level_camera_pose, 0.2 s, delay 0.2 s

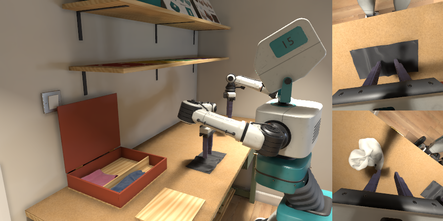R 435 445 1606, 0 100 0, -8 0 -100, 49. L 222 554 1207, 0 100 0, -53 0 -85, 49. Base. Camera 596, 0 25 97, 100 1 0
R609611651500600500492500400049 L555639552500600500447500415049 B500500500

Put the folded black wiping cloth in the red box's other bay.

L551636543500600499447499415049
